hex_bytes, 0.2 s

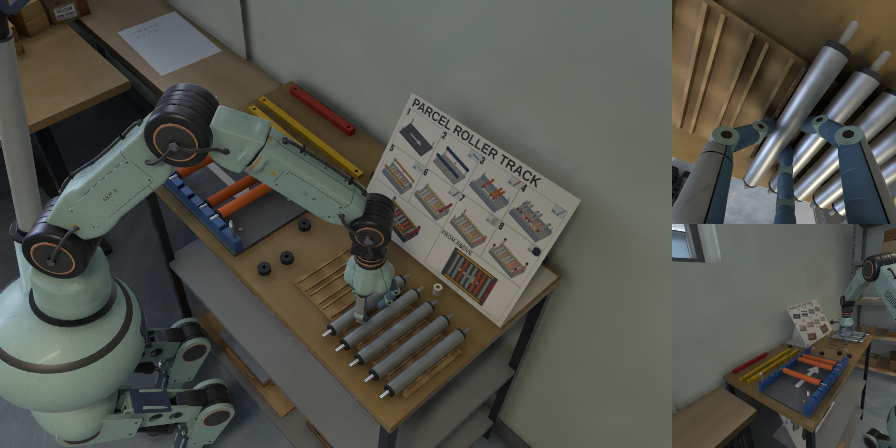R 62 1080 745, 0 100 1, 64 1 -77, 33, tips 0 -20 148, 23 15 147, -22 16 147. Base. Camera 1108, 0 75 66, 100 0 0

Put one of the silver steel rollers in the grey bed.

7FB7286CE800800800DF2800800800800800800800800800800800800
